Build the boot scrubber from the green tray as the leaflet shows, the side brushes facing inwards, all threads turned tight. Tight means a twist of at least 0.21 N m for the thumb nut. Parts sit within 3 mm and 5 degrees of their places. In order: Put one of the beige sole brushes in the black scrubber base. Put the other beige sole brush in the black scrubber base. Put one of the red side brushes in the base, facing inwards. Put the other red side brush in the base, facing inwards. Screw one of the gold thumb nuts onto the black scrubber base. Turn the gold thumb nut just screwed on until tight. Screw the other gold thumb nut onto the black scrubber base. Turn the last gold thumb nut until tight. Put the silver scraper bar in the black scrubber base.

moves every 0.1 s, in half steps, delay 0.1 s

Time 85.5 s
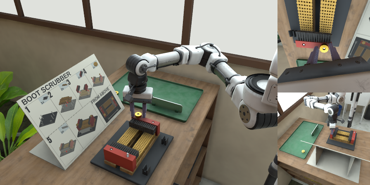C534 R493662444501600500400501507036e568616491

R500500500500392500500e502482498
R500500500500392500500
R500500500500392500500
R500500500500394500500
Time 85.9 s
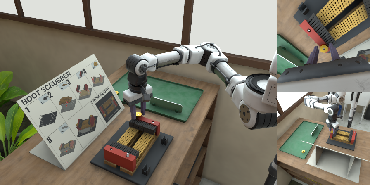C534 R493662444501600499425501434036e568616491

R500500500500394500500e502484498
R500500500500392500500
R500500500500400500500
R500500500500436500500
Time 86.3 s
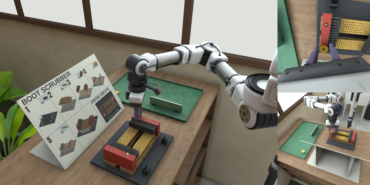C534 R493662444501600500493500400036e568615491

R500500500500476500500
R500500500500496500500
R500500500500500500464
hold
hold
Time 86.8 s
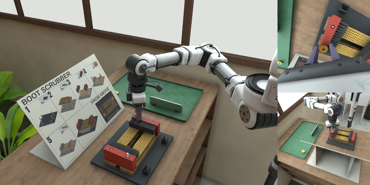C534 R493662444501600500512500401036e568617491

hold
hold
hold
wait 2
R500500500500544500500
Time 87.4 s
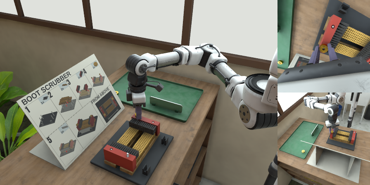C534 R493662444501600500512500401027e568617492

R500500500500588500500
R500500500500606500500
R500500500500606500500
R500500500500608500500
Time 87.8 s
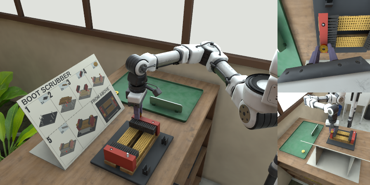C534 R493662444501600500463500407027e569614491

R500500500500608500500
R500500500500608500500
R500500500500606500500
R500500500500606500500
